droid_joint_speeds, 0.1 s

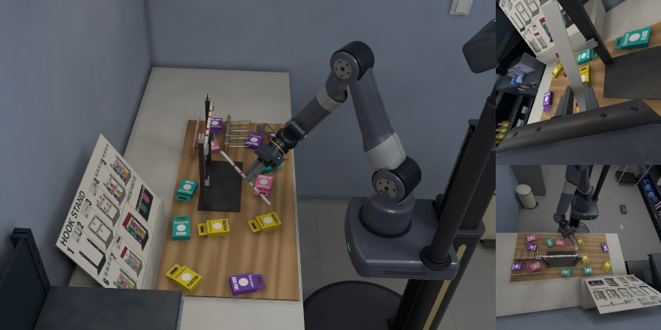R joints 39 39 109 84 58 65, 493 -107 158, 68 53 -50, 36 -84 -40, 21. Torso joints 554. Base. Camera 498 1147 1277, 0 -76 -65, -100 -2 3

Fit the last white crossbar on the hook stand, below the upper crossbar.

[0.16, 0.21, 0.07, 0.90, 0.25, 0.43, 1.00, 0.000, 0.000, 0.000, 0.00]
